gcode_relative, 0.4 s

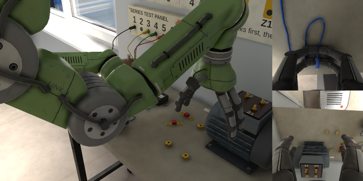R 375 -264 207, 0 0 -100, 0 100 0, 126, tips 18 -74 147, 18 74 147, -18 74 147, -18 -74 147. L 352 74 -3, 1 0 -100, -16 -99 0, 0, tips 18 7 130, 18 -5 130, -18 -11 129, -18 12 129. Base. Camera -78 -494 577, 59 62 -52, 71 -70 -3

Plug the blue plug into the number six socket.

T2 G91 G1 X13.7 Y4.3 Z48.7 A-0.8 B0.0 C12.7 S0.0
